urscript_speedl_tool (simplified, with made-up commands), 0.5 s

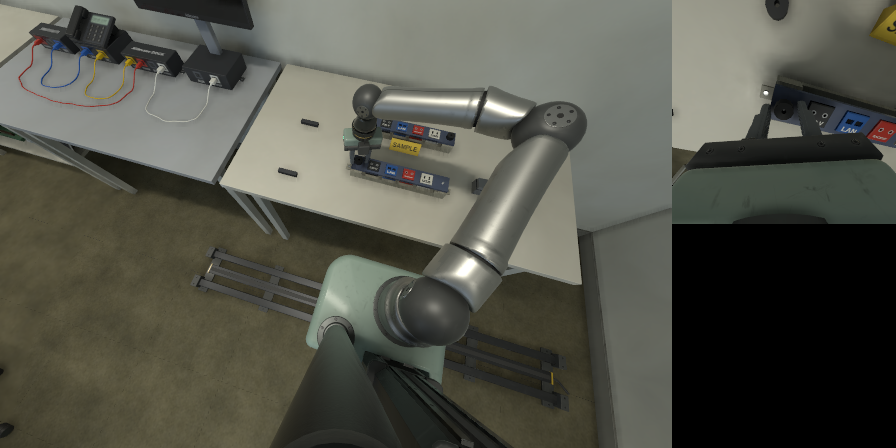R 79 630 481, 0 100 0, 100 0 7, 38. Base. Camera 687, 0 93 36, 100 0 0

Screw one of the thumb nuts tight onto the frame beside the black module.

speedl(in_tool([0.000, 0.000, -0.001, 0.00, 0.01, -0.85]), a=5)
rq_move(254)
set_base([0.000, 0.000, 0.000])
